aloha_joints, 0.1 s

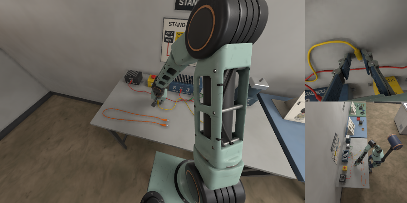R joints -24 31 10 121 -54 16 76, 470 230 24, 34 4 -94, -10 99 0, 32. Torso joints 394. Base. Camera -8 153 643, 59 16 -79, 25 -97 0
[-0.420, 0.546, 0.169, 2.112, -0.945, 0.287, 1.334, 0.23, 0.394, 0.000, 0.000, 0.000]

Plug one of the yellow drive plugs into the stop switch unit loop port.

[-0.411, 0.544, 0.175, 2.114, -0.940, 0.279, 1.329, 0.00, 0.394, 0.000, 0.000, 0.000]
